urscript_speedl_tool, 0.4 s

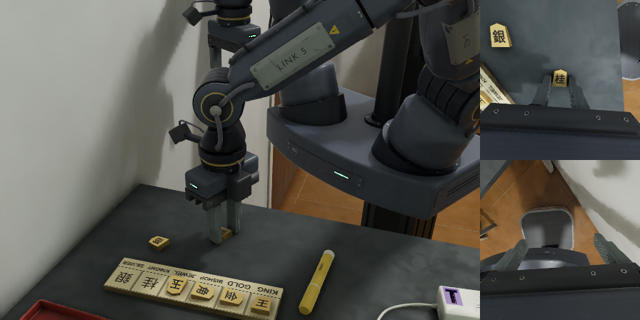R -13 318 896, 0 100 0, -61 0 79, 110. L -27 455 601, 0 100 0, 69 0 72, 29. Camera 469, 0 48 88, 100 1 0

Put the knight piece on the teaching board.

speedl(in_tool([0.000, 0.000, 0.000, 0.00, 0.00, 0.00]), a=5) # right
rq_move(0) # right
speedl(in_tool([0.000, 0.001, 0.003, 0.00, 0.00, 0.00]), a=5) # left
rq_move(209) # left
